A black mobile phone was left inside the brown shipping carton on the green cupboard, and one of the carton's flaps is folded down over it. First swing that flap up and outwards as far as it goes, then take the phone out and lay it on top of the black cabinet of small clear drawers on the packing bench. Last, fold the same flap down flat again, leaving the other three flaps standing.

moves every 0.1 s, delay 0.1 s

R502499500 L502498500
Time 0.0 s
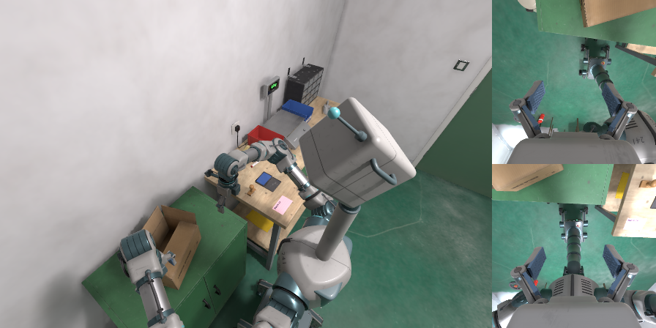C545 R486697392500600500551500586096e536674446 L437693316501600500552500585096e483654253

B500500496
B499502486
B497504474
B496505461
B495506450
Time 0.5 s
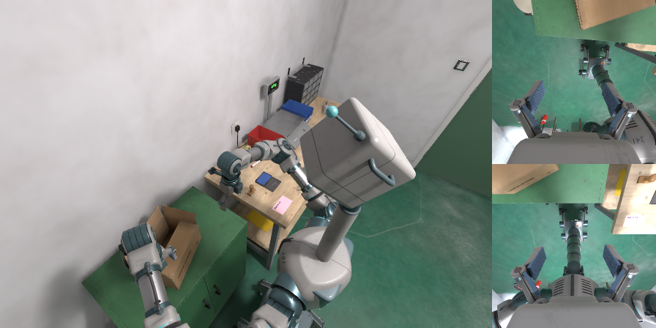C545 R488697394500600500555500584096e541674446 L436693321501600500556499583096e480654256

B494508441
B494509433
B494509428
B493509427
B493510427
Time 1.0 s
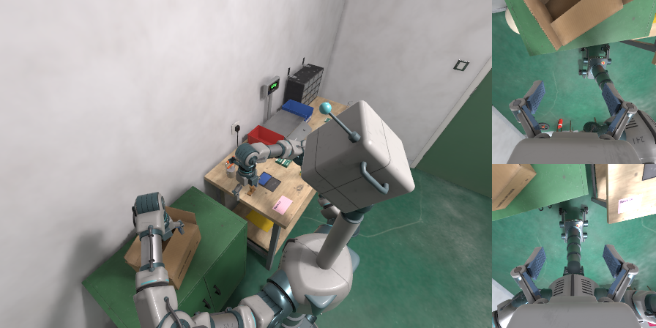C545 R503697405500600500573500569096e567674443 L435693346501600499574500568096e463654273

B494510429
B494508435
B495507443
B496506453
B497505464
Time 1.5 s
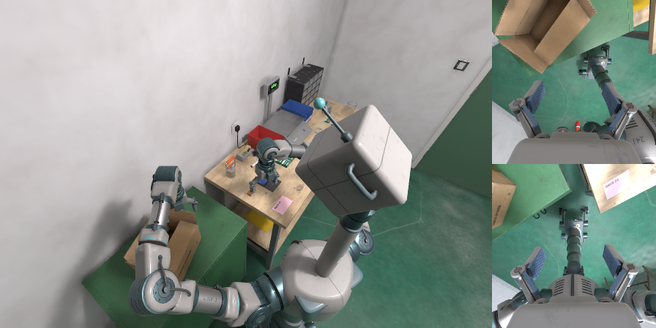C545 R523697413500600500589500546096e593674433 L442693375501600499589500545096e449654296

B497503477
B499501490
R502498499
hold
hold
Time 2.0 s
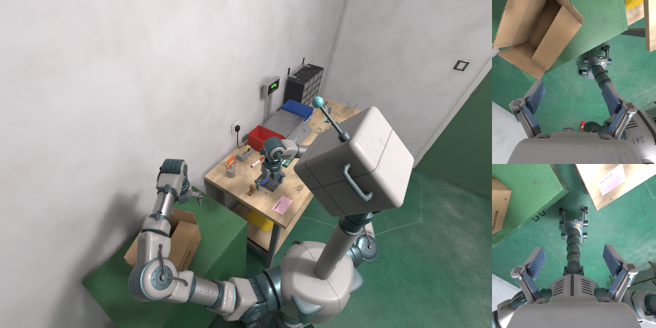C545 R528697414500600500591500541096e600674429 L445693381501600499592499540096e446654303

hold
hold
L491511499500506496500
L481525499501512491500
L476530499501514489500
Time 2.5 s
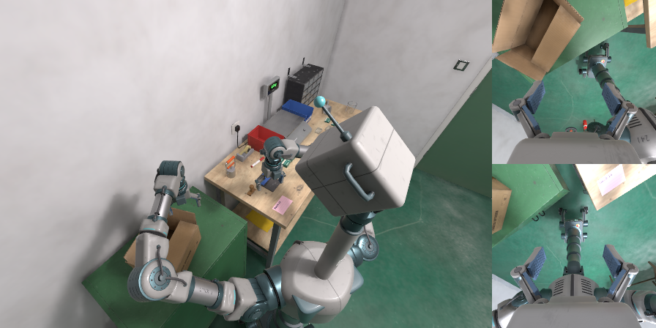C545 R529697414500600500591500541096e600674429 L442697381505600499594495534096e445656303

L475529499501514490500
L476529500501514490500
L478528499501514490500
L479528499501514490500
L479528499501514491500
